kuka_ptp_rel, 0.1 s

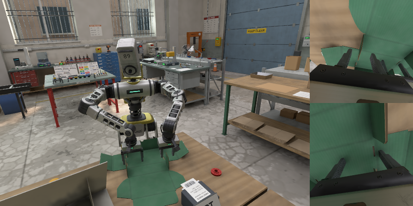R joints 93 18 -120 89 -86 61 -112, 447 -70 835, 0 0 -100, 2 -100 0, 100. L joints 91 11 -110 44 -67 89 -148, 541 124 913, -26 -1 -97, 2 -100 1, 55. Torso joints 422. Base. Camera 1390 -75 1541, -93 16 -34, 18 98 -5

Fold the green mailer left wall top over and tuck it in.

R: PTP_REL {A1 -0.02, A2 0.06, A3 0.00, A4 0.00, A5 0.01, A6 -0.03, A7 -0.07}
L: PTP_REL {A1 -1.17, A2 -0.39, A3 -0.42, A4 -0.09, A5 -0.60, A6 -0.75, A7 0.31}
